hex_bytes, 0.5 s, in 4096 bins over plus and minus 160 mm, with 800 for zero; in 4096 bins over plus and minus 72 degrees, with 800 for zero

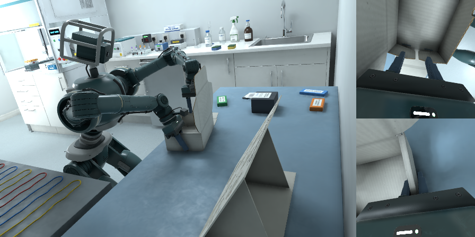R -47 524 990, 39 91 -15, -30 -3 -95, 13. L 21 460 1212, 1 100 -1, -95 1 32, 54. Base. Camera 546, -6 37 93, 99 15 0

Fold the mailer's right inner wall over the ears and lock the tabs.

8207E97B4819801801E228F57F77CB8008008007E2800800800
